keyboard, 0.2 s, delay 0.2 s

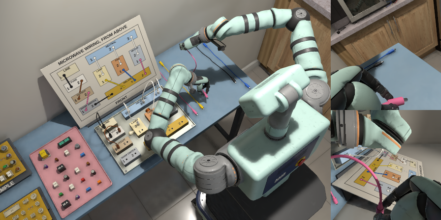R 14 1055 882, -38 75 54, -85 -7 -52, 1, tips 13 30 104, 13 51 106, 5 38 54. L 104 1231 746, 18 95 -26, -78 -2 -62, 1, tips 13 -29 104, 13 -49 106, 6 -37 53. Base. Camera 1289, -6 88 47, 100 6 0

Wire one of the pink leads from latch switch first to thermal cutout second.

R> a3 s3 k7 e4 l1 x1 thumb 0 -2 1 middle 0 -1 1 L> a11 r15 w1 i3 q3 j4 x1
